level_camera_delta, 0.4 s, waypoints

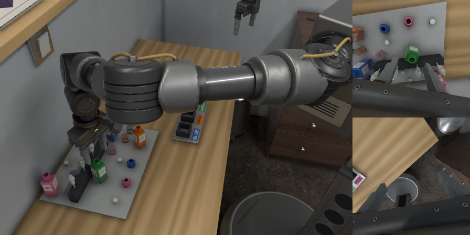R 308 612 1231, 0 100 0, 68 0 73, 110. L -215 683 577, 0 100 0, -55 0 -83, 55. Base. Camera 815, 2 68 73, 100 -3 0

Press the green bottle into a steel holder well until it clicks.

R501500500 L499509500500500500500 B500500500
